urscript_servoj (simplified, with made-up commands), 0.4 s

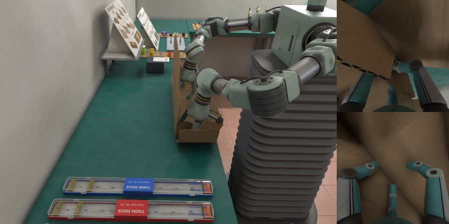R joints 76 33 -95 105 -146 92 108, 515 -139 831, 23 0 -97, -49 87 -11, 70, tips 0 -43 146, 37 21 146, -37 21 146. L joints 76 44 -98 113 -145 87 139, 489 201 827, 24 -1 -97, 0 100 -1, 10, tips 0 -4 134, 0 -17 147, -16 -10 147. Torso joints 369. Base. Camera 582 1081 1436, -1 -86 -50, -100 -1 2
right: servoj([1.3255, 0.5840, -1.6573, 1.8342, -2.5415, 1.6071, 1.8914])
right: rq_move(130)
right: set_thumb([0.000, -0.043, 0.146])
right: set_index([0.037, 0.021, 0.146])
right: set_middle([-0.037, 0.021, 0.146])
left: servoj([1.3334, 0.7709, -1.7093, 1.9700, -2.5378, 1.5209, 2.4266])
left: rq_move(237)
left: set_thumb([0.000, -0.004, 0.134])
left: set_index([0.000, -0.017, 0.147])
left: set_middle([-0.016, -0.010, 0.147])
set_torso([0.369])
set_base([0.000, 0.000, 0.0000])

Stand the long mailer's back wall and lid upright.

right: servoj([1.3309, 0.5428, -1.6340, 1.6765, -2.4861, 1.5633, 1.7927])
right: rq_move(129)
right: set_thumb([0.000, -0.044, 0.146])
right: set_index([0.037, 0.022, 0.146])
right: set_middle([-0.038, 0.022, 0.147])
left: servoj([1.3311, 0.7104, -1.6903, 1.7983, -2.4753, 1.4847, 2.3280])
left: rq_move(255)
left: set_thumb([0.000, -0.015, 0.125])
left: set_index([0.005, 0.000, 0.147])
left: set_middle([-0.010, 0.003, 0.142])
